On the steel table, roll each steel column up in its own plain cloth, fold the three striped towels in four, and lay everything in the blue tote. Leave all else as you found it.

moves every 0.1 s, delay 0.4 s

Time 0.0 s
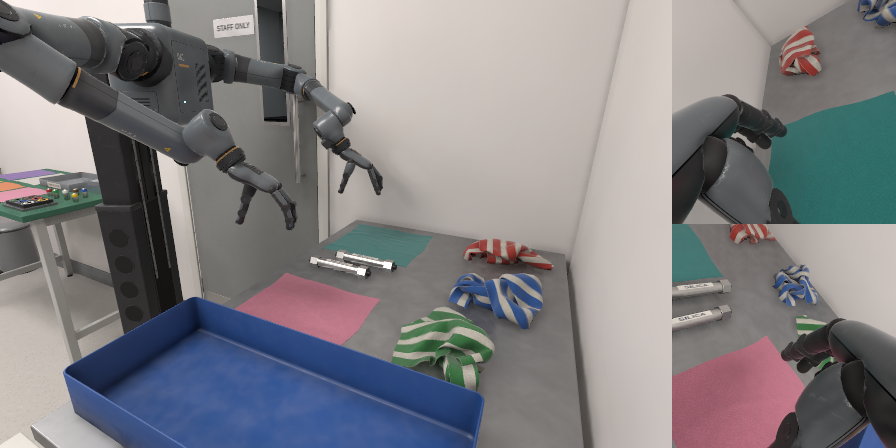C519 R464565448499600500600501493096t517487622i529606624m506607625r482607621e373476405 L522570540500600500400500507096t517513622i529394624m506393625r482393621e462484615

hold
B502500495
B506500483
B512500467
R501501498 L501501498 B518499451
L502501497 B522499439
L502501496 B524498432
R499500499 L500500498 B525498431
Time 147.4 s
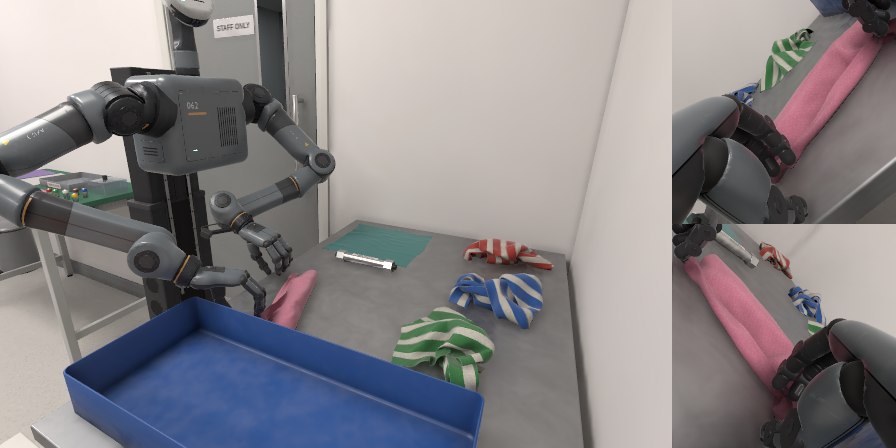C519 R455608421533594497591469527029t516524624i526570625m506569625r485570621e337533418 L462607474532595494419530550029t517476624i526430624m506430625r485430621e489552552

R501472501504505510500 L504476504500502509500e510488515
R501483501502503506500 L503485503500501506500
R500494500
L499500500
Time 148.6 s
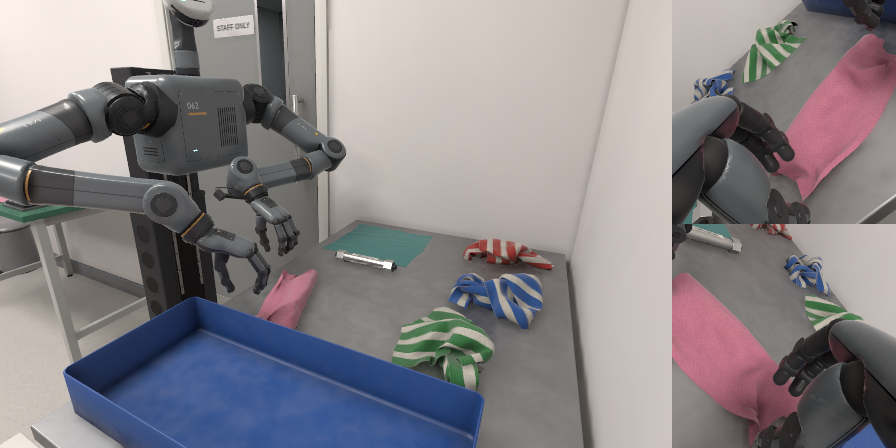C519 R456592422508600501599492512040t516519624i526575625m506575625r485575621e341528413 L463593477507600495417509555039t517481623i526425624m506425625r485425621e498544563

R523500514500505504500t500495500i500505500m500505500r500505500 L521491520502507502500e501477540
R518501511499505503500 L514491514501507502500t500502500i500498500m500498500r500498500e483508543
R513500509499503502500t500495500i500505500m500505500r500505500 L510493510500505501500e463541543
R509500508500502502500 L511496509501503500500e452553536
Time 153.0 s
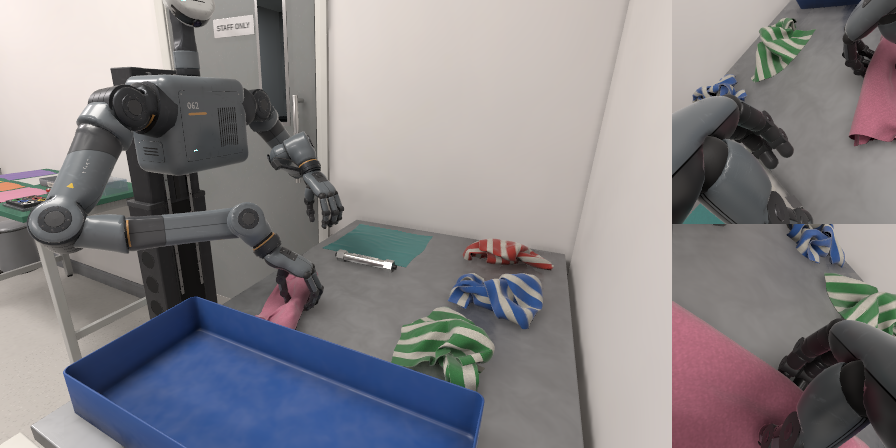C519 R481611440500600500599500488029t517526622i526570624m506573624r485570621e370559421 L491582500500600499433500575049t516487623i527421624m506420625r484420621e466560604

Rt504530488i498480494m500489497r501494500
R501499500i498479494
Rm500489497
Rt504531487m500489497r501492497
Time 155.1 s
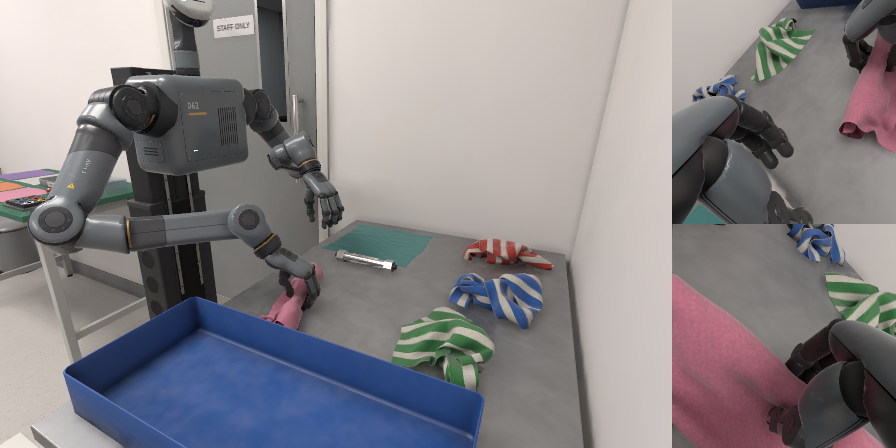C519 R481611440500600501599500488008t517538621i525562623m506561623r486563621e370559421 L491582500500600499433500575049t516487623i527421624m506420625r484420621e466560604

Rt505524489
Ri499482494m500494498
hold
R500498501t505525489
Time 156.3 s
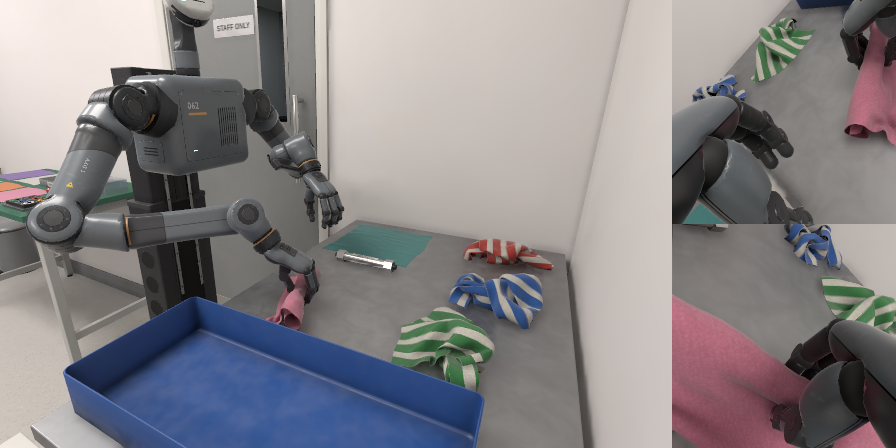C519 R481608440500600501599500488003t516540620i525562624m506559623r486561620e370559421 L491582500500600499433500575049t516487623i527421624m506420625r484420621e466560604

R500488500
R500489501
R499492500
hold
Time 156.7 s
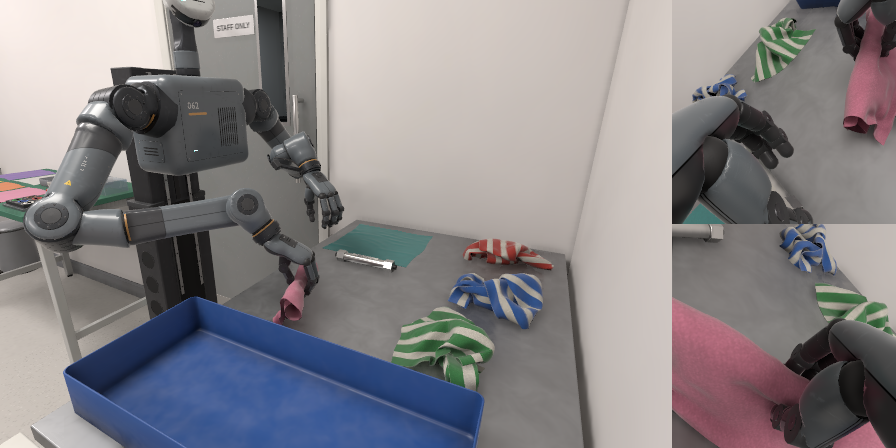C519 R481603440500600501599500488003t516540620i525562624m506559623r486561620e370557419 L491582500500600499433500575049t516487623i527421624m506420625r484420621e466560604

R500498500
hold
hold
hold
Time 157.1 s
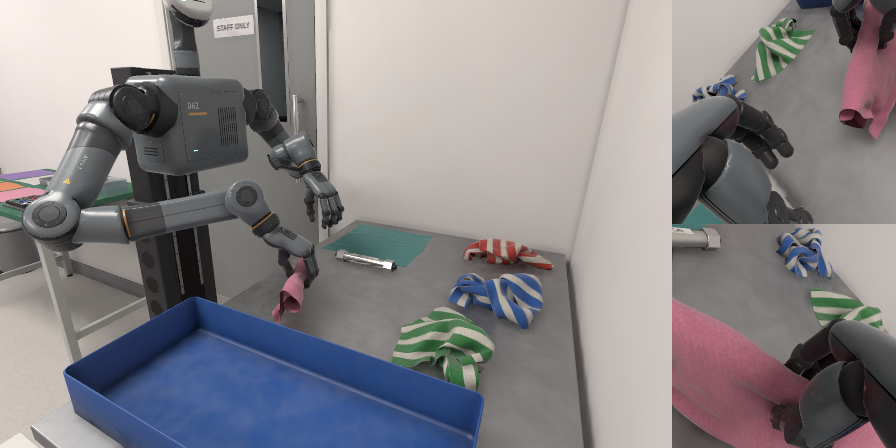C519 R481599440500600501599500488003t516540620i525562624m506559623r486561620e371556418 L491582500500600499433500575049t516487623i527421624m506420625r484420621e466560604

hold
R500499500
hold
hold
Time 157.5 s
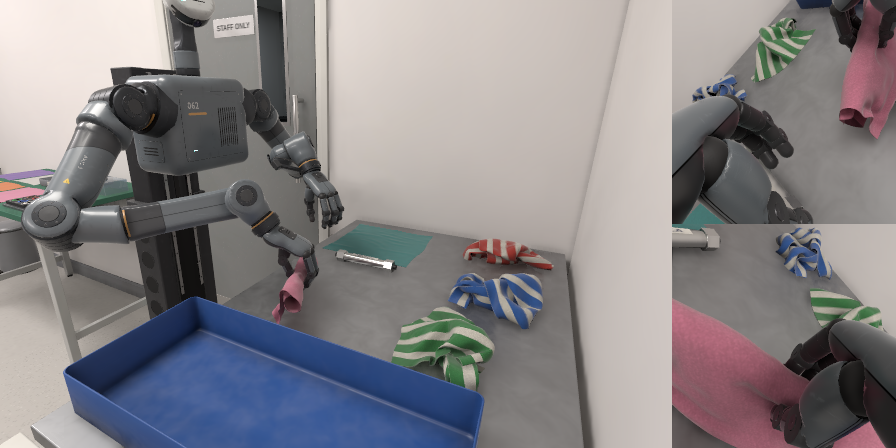C519 R481599440500600501599500488003t516540620i525562624m506559623r486561620e371556418 L491582500500600499433500575049t516487623i527421624m506420625r484420621e466560604

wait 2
R498485496499496498500
R497473492499491497500
R496469489500489497500
R496471488500489497500
R496476487500490497500e490474484
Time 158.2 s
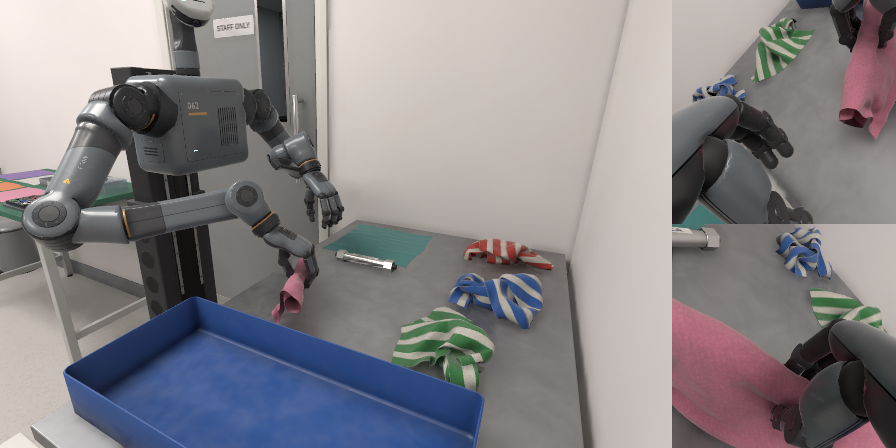C519 R481599440500600501599500488003t516540620i525562624m506558623r486561620e371556418 L491582500500600499433500575049t516487623i527421624m506420625r484420621e466560604

R495481486500490497500
R494485485501489497500
R494489484501488497500
R494491482501488496500
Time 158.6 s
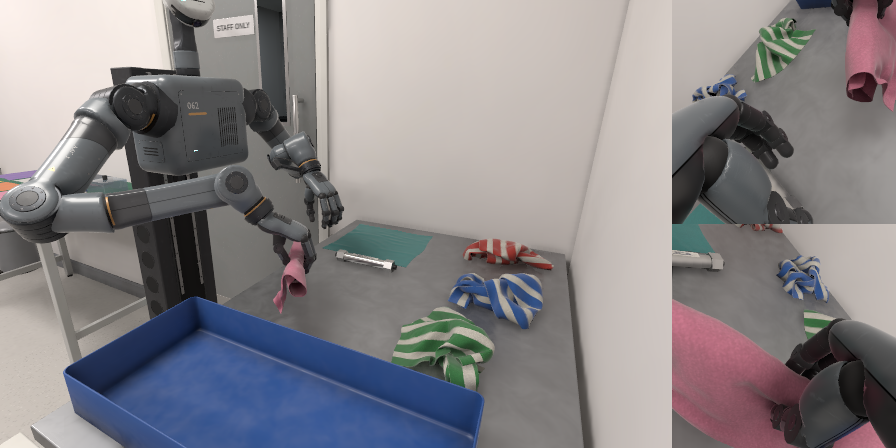C519 R480587436504600500600496503003t516540620i525561623m506558623r486561620e367548412 L491582500500600499433500575049t516487623i527421624m506420625r484420621e466560604

R494492480502488496500
R494492480502488497500
R493492479502488497500
R493493478502488496500
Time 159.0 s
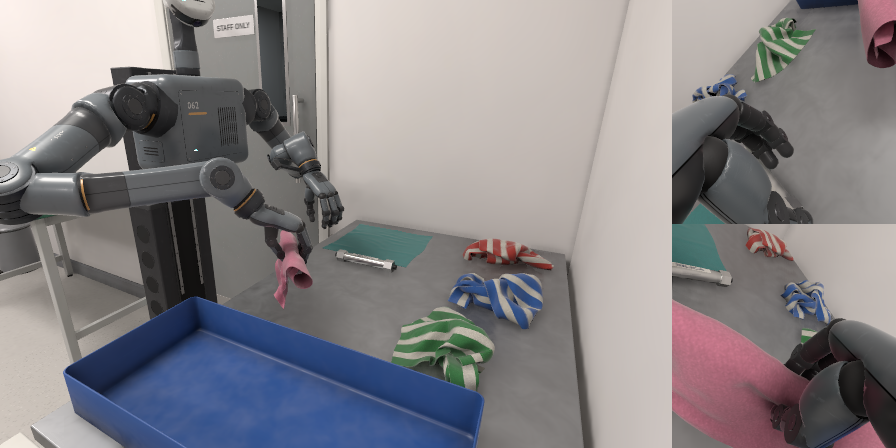C519 R478581429509600502598491519003t515540620i525562623m506558623r486561620e363537406 L491582500500600499433500575049t516487623i527421624m506420625r484420621e466560604

R492494477502488496500
R492495477502487497500
R492495478502487497500
R492495478501487496500
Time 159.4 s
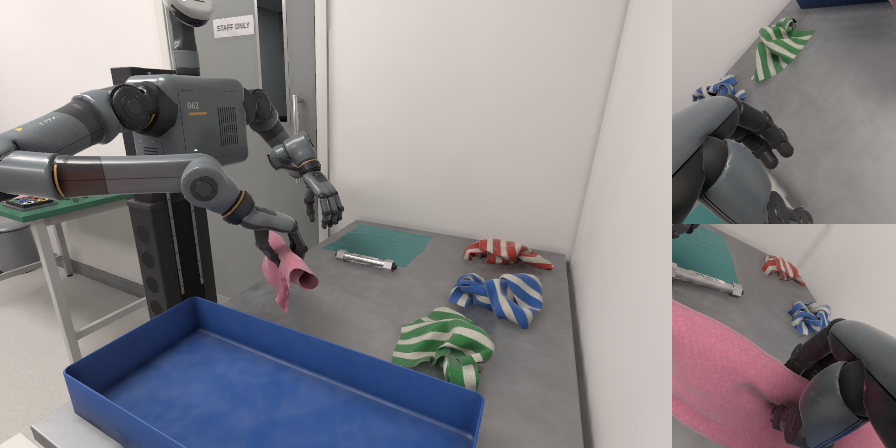C519 R476578419514599508591484538003t515540620i525562623m506558623r486561620e359525403 L491582500500600499433500575049t516487623i527421624m506420625r484420621e466560604

R492496478501488496500
R492497479502488497500
R491498479502488497500
R491499478502488497500
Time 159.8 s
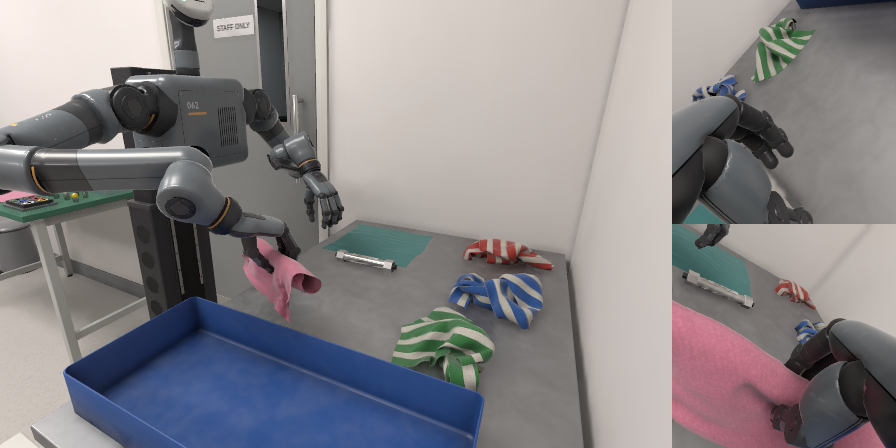C519 R473576409518598514581478554003t515540620i525561623m506558623r486561620e360527403 L491582500500600499433500575049t516487623i527421624m506420625r484420621e466560604

R490501477503489497500
R489502475503490498500
R489504475503490498500
R489505477504489497500m500494498
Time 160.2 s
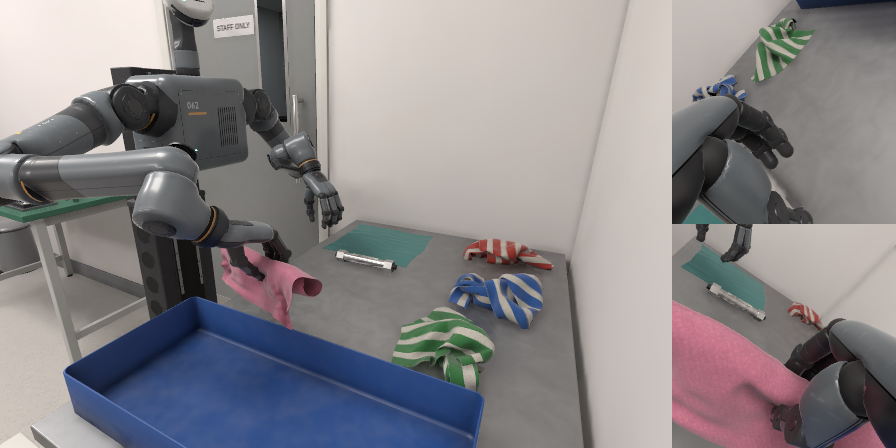C519 R470575401520596519571473565003t515540620i525561623m506558623r486561620e363530404 L491582500500600499433500575049t516487623i527421624m506420625r484420621e466560604

R490506479504489497500
R493507483503490498500
R495507488503491498500t506526488
R497508494502494499500
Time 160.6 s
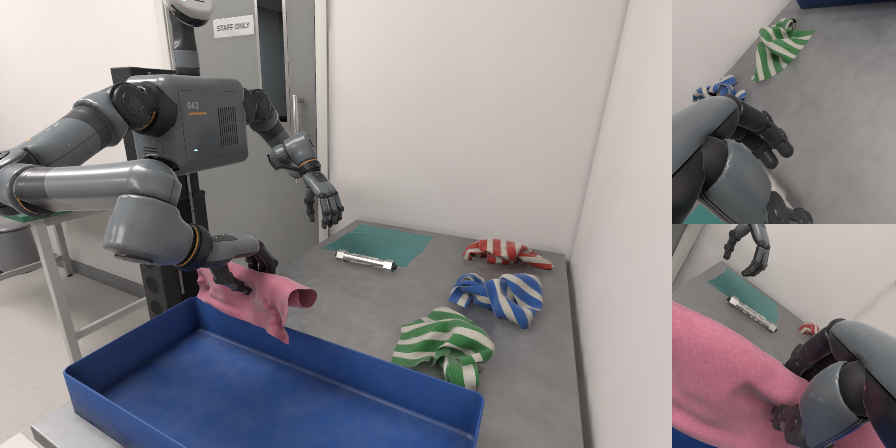C519 R465577391521594527558466574003t515540620i525561623m506558623r486561620e370533403 L491582500500600499433500575049t516487623i527421624m506420625r484420621e466560604

R498510497501498499500
R498514499502500499500
R498516498
R499518499501500499500
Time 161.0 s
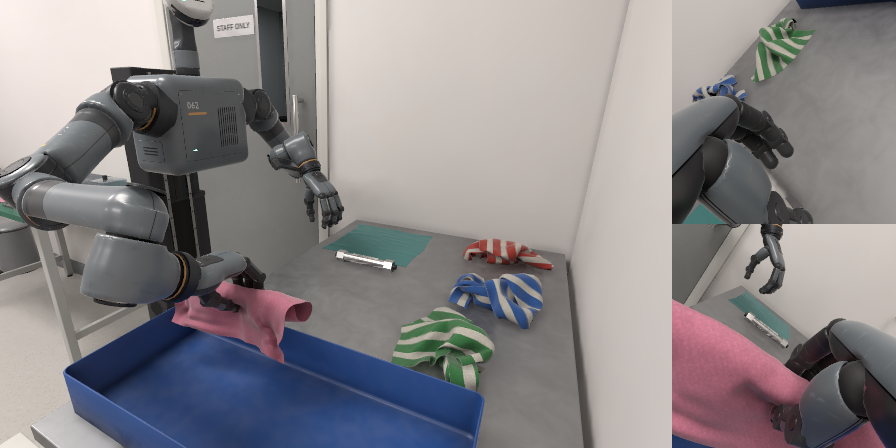C519 R462580383520591536545459580003t515540620i525561623m506558623r486561620e380535403 L491582499500600499433500575049t516487623i527421624m506420625r484420621e466560604

R500519499501500499500
R500522499502500499500
R500521499502500499500
R500513500
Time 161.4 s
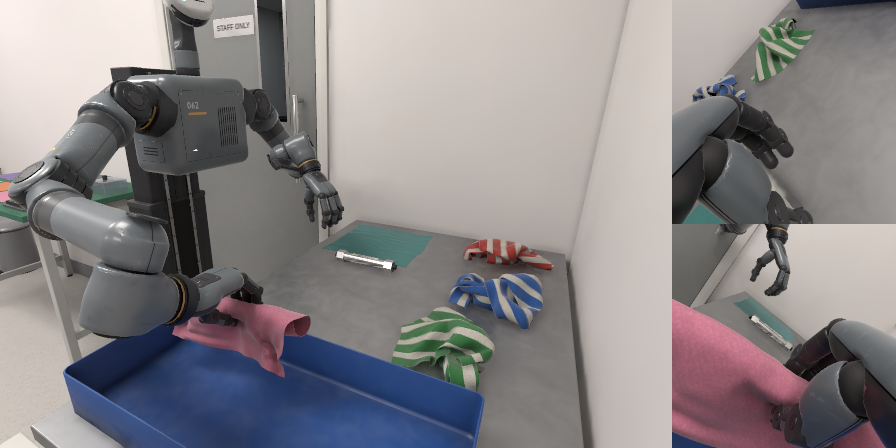C519 R461587382521590539543456579003t515540621i525561623m506558623r486561620e385538404 L491582500500600499433500575049t516487623i527421624m506420625r484420621e466560604

hold
Ri498481493
hold
Rm500494497
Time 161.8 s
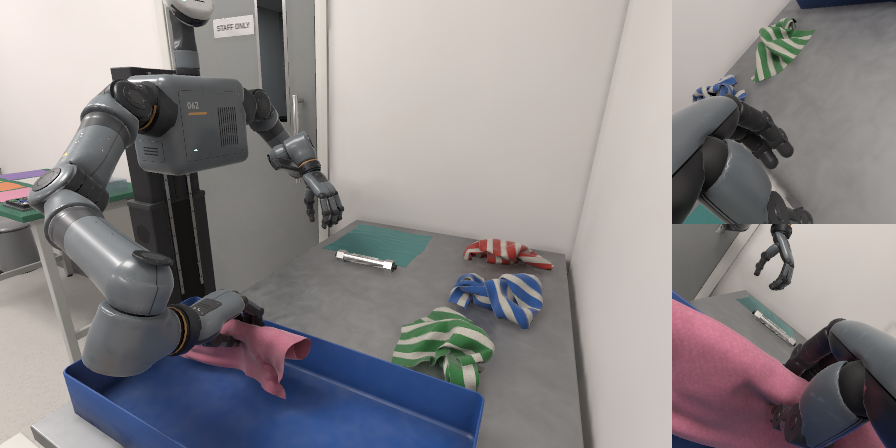C519 R461596382522588542542453578003t515540621i525561623m506558623r486561620e390540405 L491582500500600499433500575049t516487623i527421624m506420625r484420621e466560604

hold
hold
Rr500497500
hold
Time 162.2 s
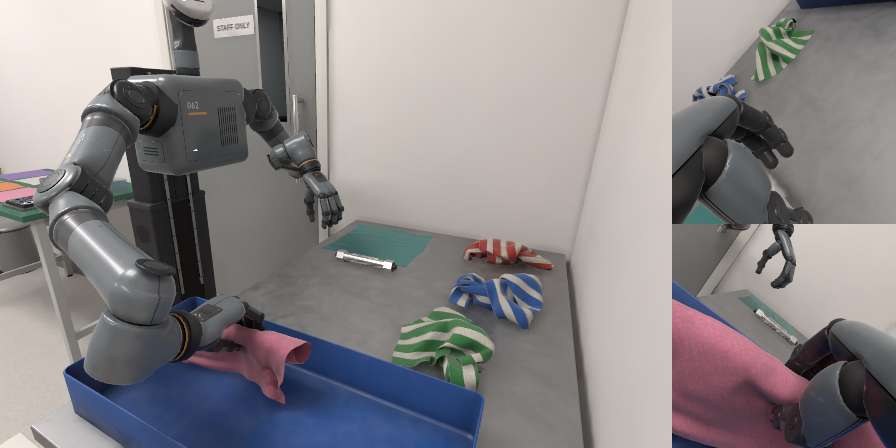C519 R461597382522588541542453578003t515540621i525561623m506558623r486561620e391541406 L491582500500600499433500575049t516487623i527421624m506420625r484420621e466560604

hold
Rr500496499
hold
hold
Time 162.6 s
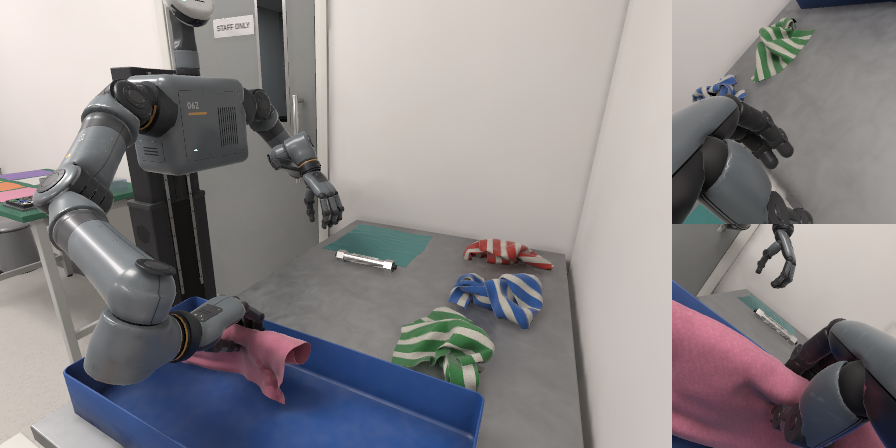C519 R461597382522588541542453578003t515540621i525561623m506558623r486560620e391541406 L491582500500600499433500575049t516487623i527421624m506420625r484420621e466560604

hold
hold
hold
hold
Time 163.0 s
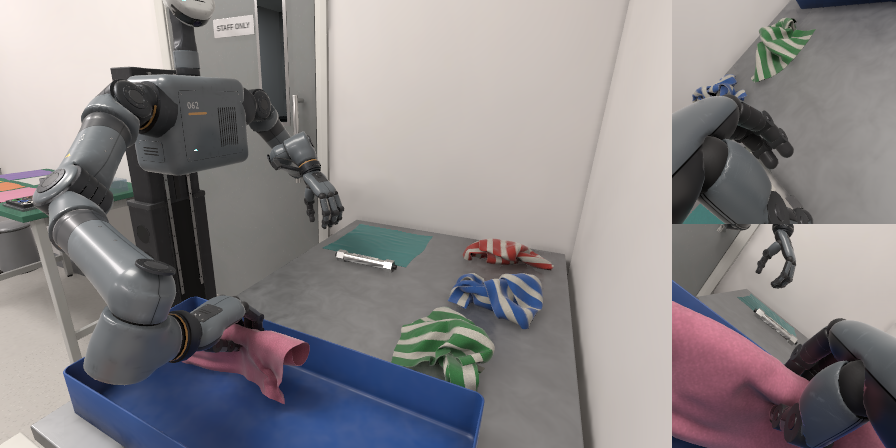C519 R461597382522588541542453578003t516540621i525561623m506558623r486560620e391541406 L491582499500600499433500575049t516487623i527421624m506420625r484420621e466560604

hold
hold
R499503499
R498508498
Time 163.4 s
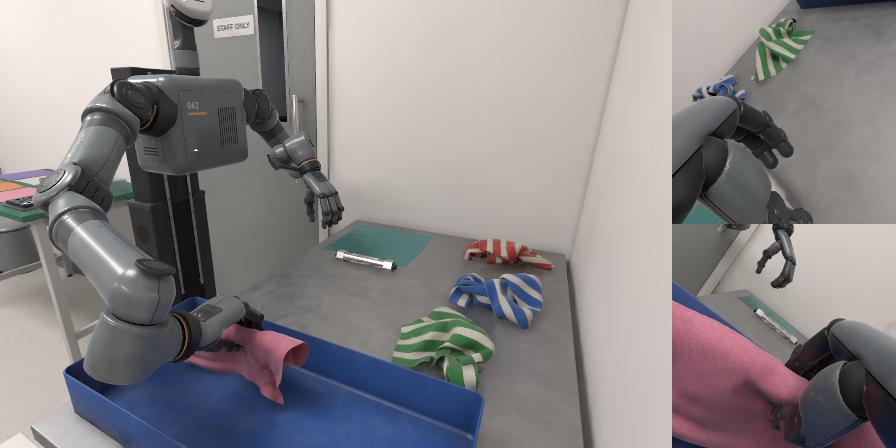C519 R461597382522588541542453578003t516540621i525561623m506558623r486560620e391541406 L491582499500600499433500575049t516487623i527421624m506420625r484420621e466560604

R498510497
R497509495
R496506493498500501500
R495505490496500502500
R493504487496500502500
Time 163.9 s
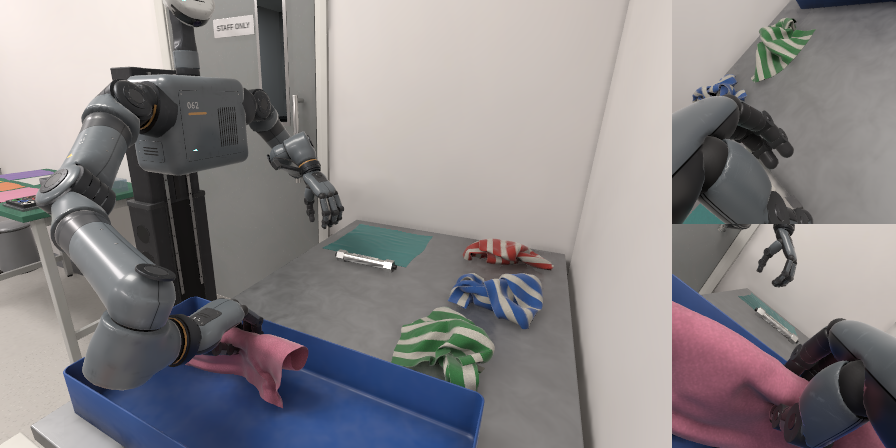C519 R461599382522588541542453578003t516540621i525561623m506558623r486560620e393541406 L491582500500600499433500575049t516487623i527421624m506420625r484420621e466560604

R492504486496500502500
R493503486496500502500
R494501485495500502500
R494502488494500503500e524492502
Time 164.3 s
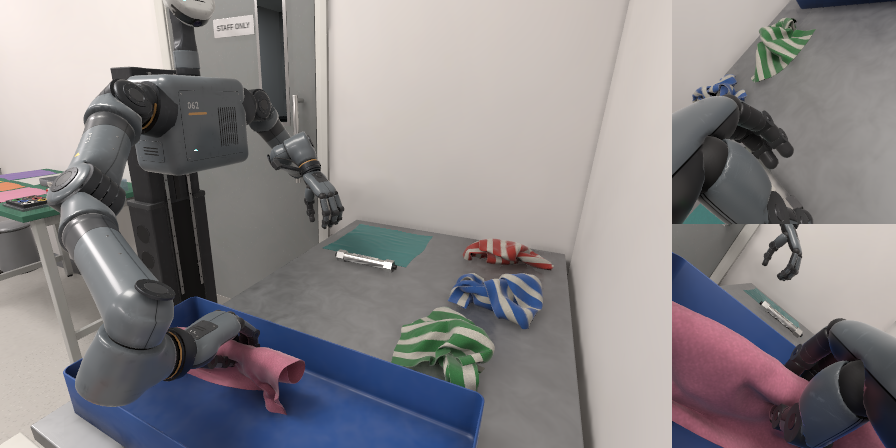C519 R459603378521590539543455579003t516540621i525561623m506557623r486559620e397539406 L491582499500600499433500575049t516487623i527421624m506420625r484420621e466560604

R493504489493499504500e508501503
R493506491492500505500e487510498
R493504488491500505500e479509497
R494503490491500505500e482506498
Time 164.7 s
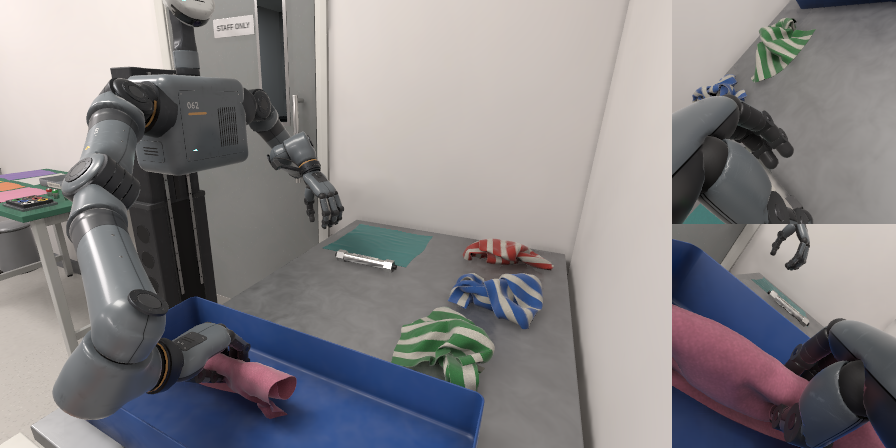C519 R455605371518593533544463582003t516540621i525561623m506557623r486559620e408534406 L491582499500600499433500575049t516487623i527421624m506420625r484420621e466559604

R495503491491500505500e484506499
R497502494493500503500e489504499
R498500497496500501500e494503498
Re497501499
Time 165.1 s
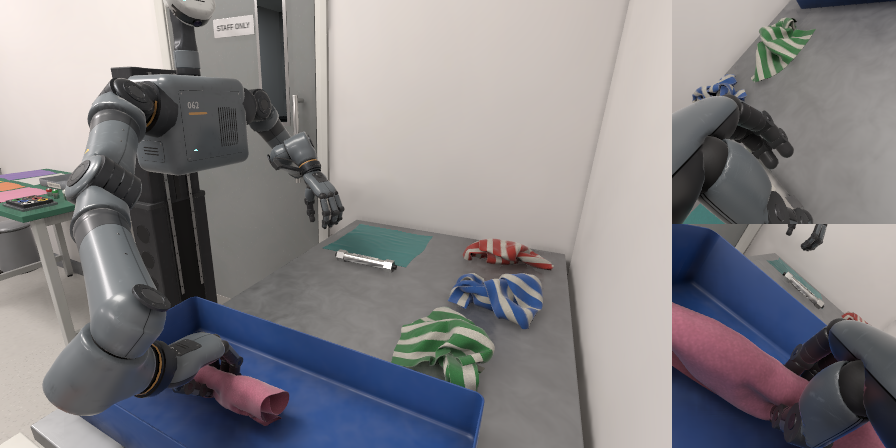C519 R452608366511597522546475585003t516540621i525561623m506557623r486559620e402537406 L491582499500600499433500575049t516487623i527421624m506420625r484420621e466560604

hold
hold
hold
hold
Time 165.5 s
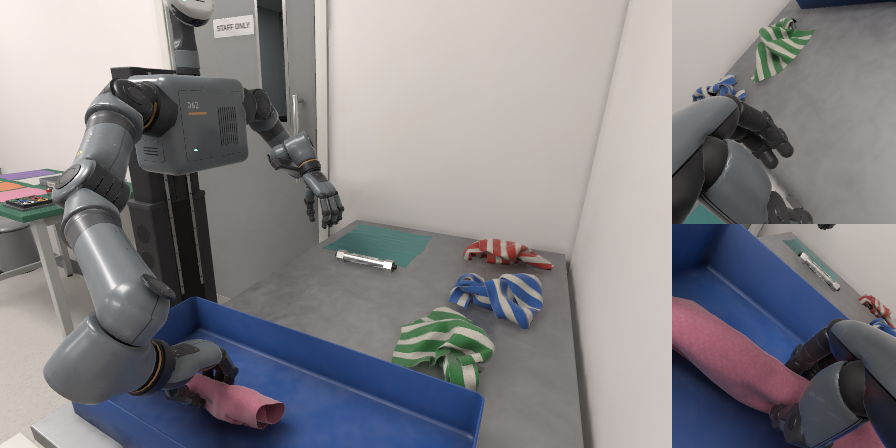C519 R451609364507599514546484587003t516540621i525561623m506557623r486559620e399538406 L491582500500600499433500575049t516487623i527421624m506420625r484420621e466560604

R500500500498500501500
R500501500497500502500
R500501501496500502500
R500501501496500502500
R500501501
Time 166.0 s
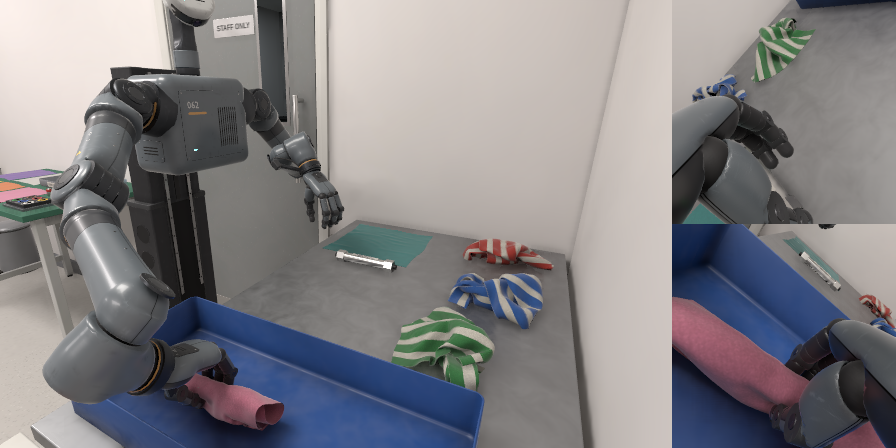C519 R451609364507599514546484587003t516540621i525561623m506557623r486559620e399538406 L491582500500600499433500575049t516487623i527421624m506420625r484420621e466560604

hold
hold
hold
R500500500t505523489i499483494m500495498
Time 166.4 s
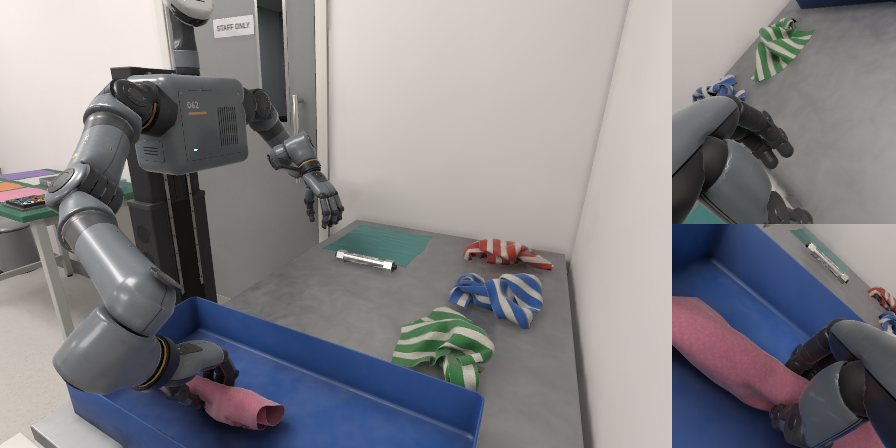C519 R451610364504600509547491588002t516540621i525561623m506557623r486559620e395540406 L491582500500600499433500575049t516487623i527421624m506420625r484420621e466560604

Rt503511496i499491498m500499500r500501500
R500500501499500500500t501493502i500502501m500507502r500506500
Rt501489503i500503501r500505501
R499500500t500483502i501508500m500511501r499509500
Rt500487502i500503500m500503500r500502500
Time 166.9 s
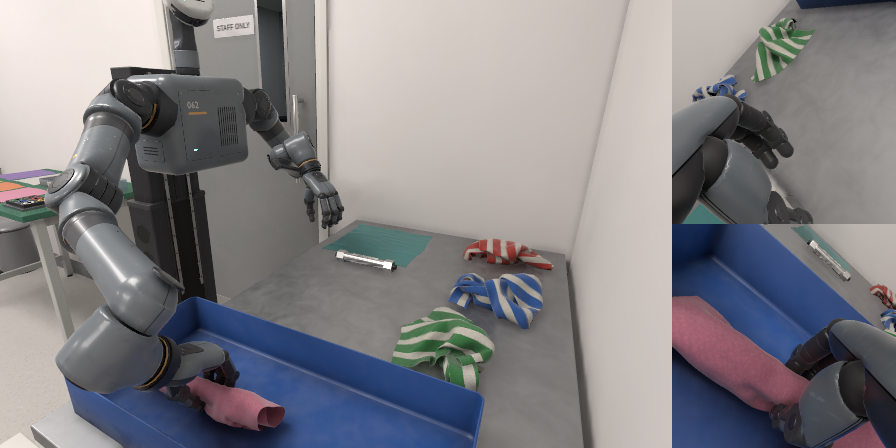C519 R451610364504600508547491588002t516540621i525561623m506557623r486559620e395540406 L491582500500600499433500575049t516487623i527421624m506420625r484420621e466560604

Rt500484501i501506500m500506500r499506500
Rt500488501m500502500r500502500
Rt500483501i501507500m500507500r499506500
Rt500488501i500501500m500503500r500502500
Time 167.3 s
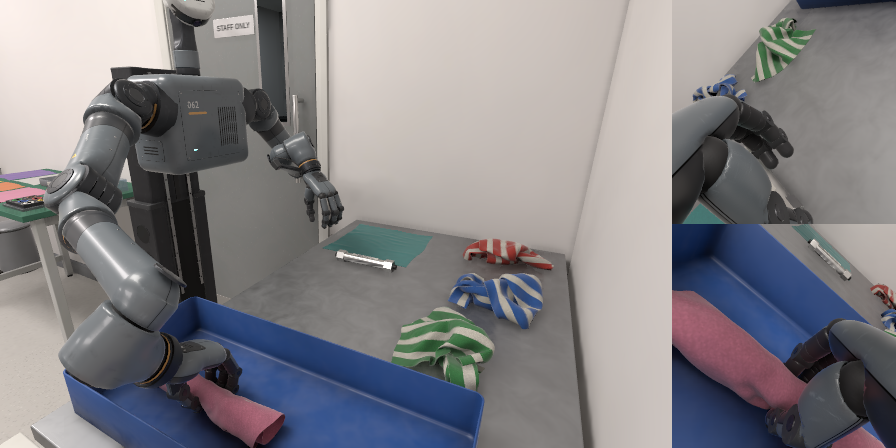C519 R451610364504600507547492588021t517530623i525568625m506567625r486568621e394541406 L491582500500600499433500575049t516487623i527421624m506420625r484420621e466559605

Rt500485500i500504500m500506500r499506500
R498504499500500501500t500489500i500502500m500503500r500503500
Rt499487499i501506500m500506500r499506500
R499503500500500500500t499491500i500503500m500503500r500503500
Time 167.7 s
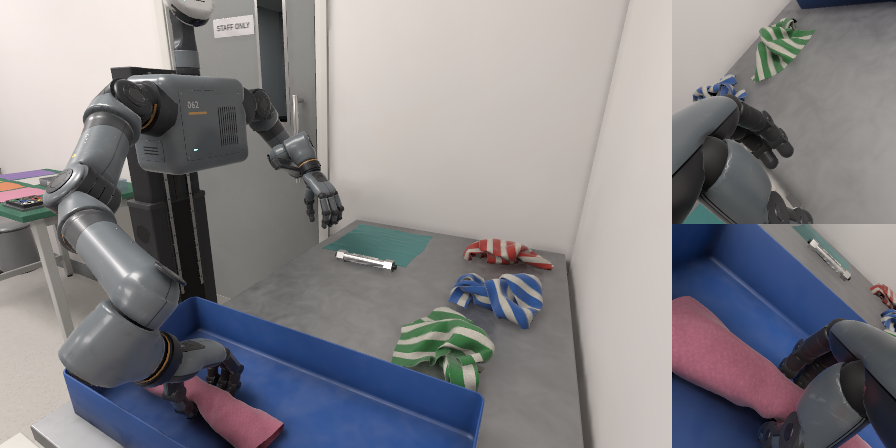C519 R451610364504600507547492588034t517521623i526573625m506571625r485571621e394541406 L491582500500600499433500575049t516487623i527421624m506420625r484420621e466560605

Rt499489499i501505500m500506500r499506500
L500500499
Rt500494500r500503500
Rt500498500
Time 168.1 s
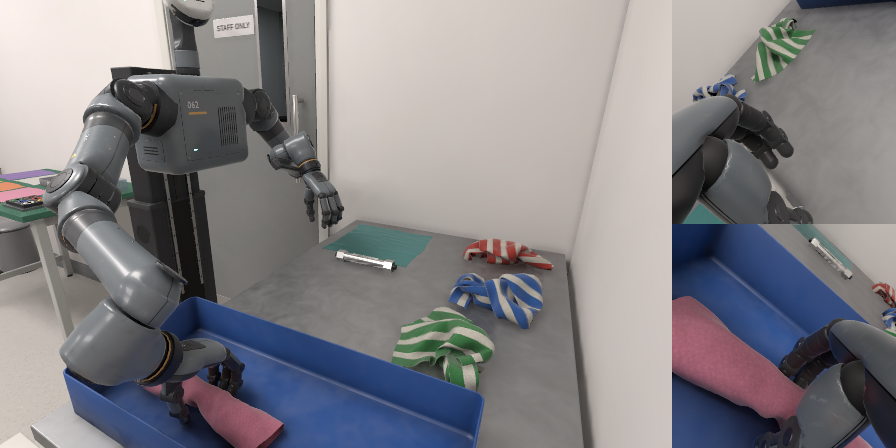C519 R451610364503600506547493588051t517510623i526578625m506577625r485578621e394541406 L491582500500600499433500575049t516487623i527421624m506420625r484420621e466560604

Rt500500501
Rt500502500
Rt500503501
Rt500504500
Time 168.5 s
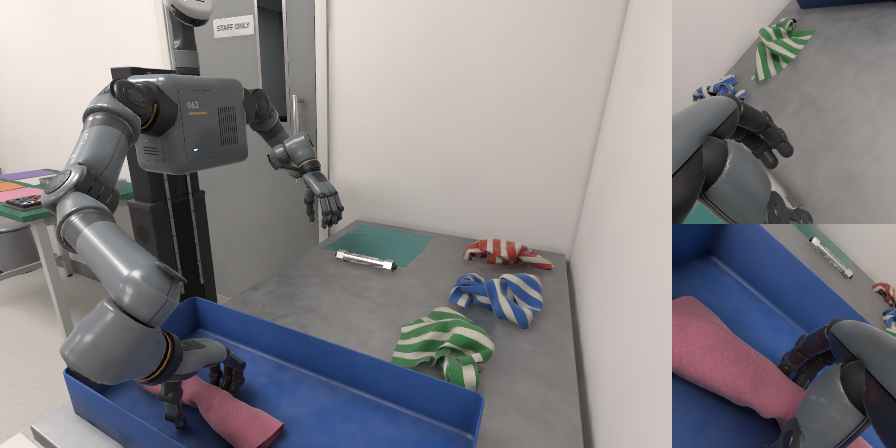C519 R451610364503600506547493588061t517504623i527581625m506582625r484582621e394541406 L491582500500600499433500575049t516487623i527421624m506420625r484420621e466560604

Rt500502500i500499500r500499500
R500502502t501507500i500496500m500498500r501494500
R501501504t501510500i500495499
R501498504t501509501i500498500r500497500
R501495504t500502500i500503500m500502500r500504500
R502489504499500500500t500497500i501506500m500503500r499507500
R502484504498500501500i501505500m500503500
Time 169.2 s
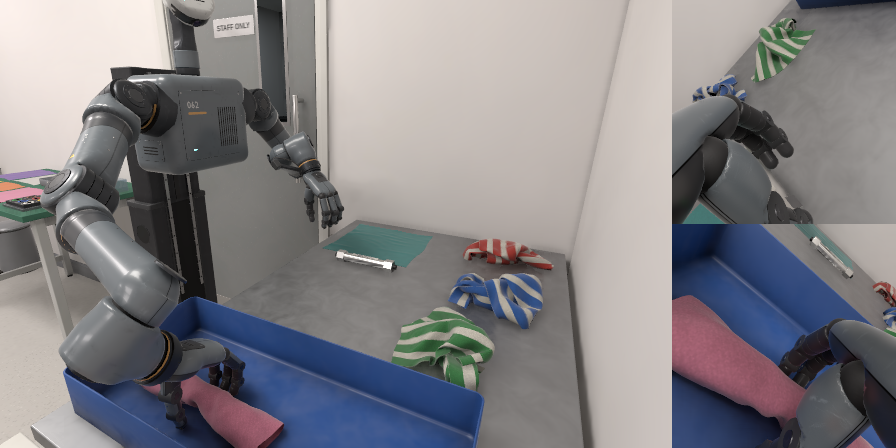C519 R451610364503600506547494588056t517507623i526579625m506581625r485579621e393541406 L491582500500600499433500575049t516487623i527421624m506420625r484420621e466560604

R501479504498500501500t500497500m500502500
R501475503499500501500t499500500i500501500m500499500r500500499
R500473502499500501500i500499500m500499500r500499500
R501471502499500501500t500502500i500498500m500498500r500498500e489490494
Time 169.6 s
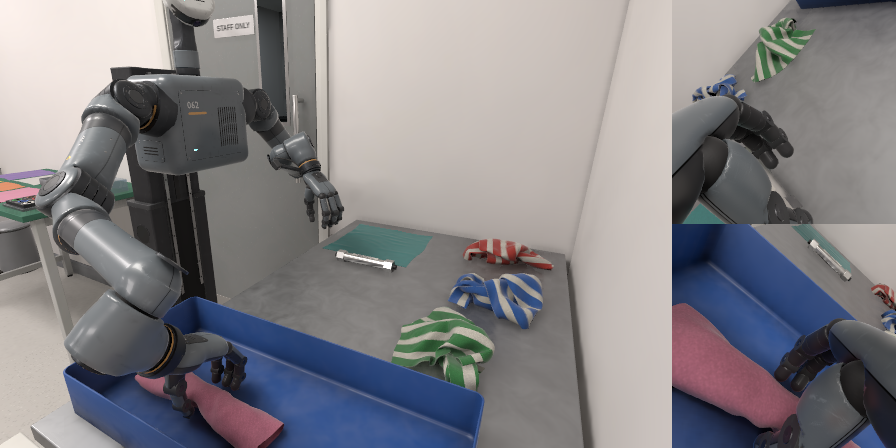C519 R452606366503600505547494588054t517511624i527582625m506583625r484582621e389542406 L491582500500600499433500575049t516487623i527421624m506420625r484420621e466560604

R500469501499500501500t501505500i500497500m500499500
R500466501499500501500t500502500m500498500r500498500
R500463501t500505500i500497500
R500464501499500501500t500511499i500493500m500496500
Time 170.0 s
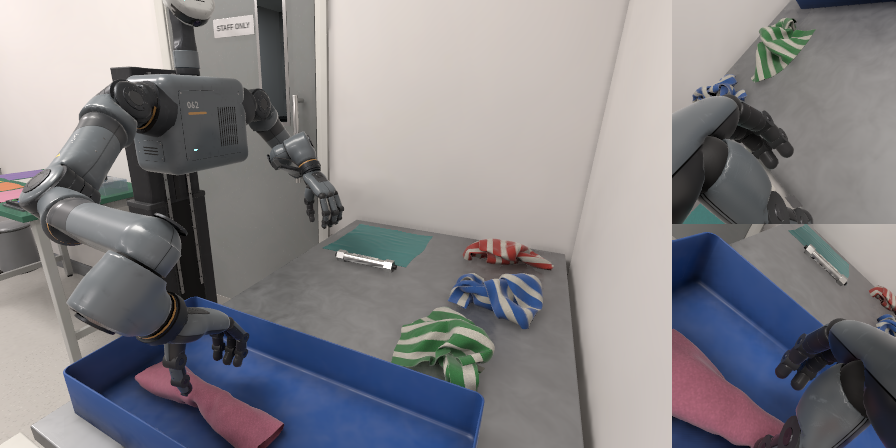C519 R453595367501600502547497588056t516511624i527583625m506583625r484583621e383539404 L491582500500600499433500575049t516487623i527421624m506420625r484420621e466560604

R500477500t500499500i500499500m500499500r500499500
Rt500497500i500502500
hold
Ri500502500
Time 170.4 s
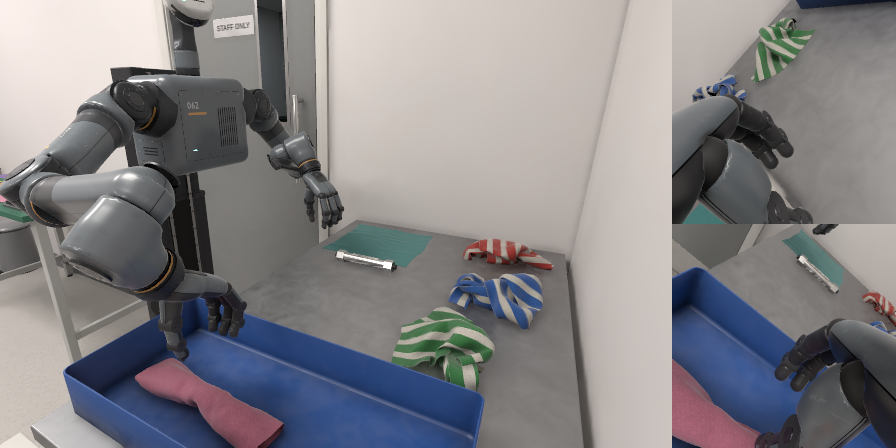C519 R453582367500600501547499588050t517514624i527580625m506581625r484581621e381536403 L491582500500600499433500575049t516487623i527421624m506420625r484420621e466560604

hold
Rt500499500
L503501499500503500500
L510502497500509500500
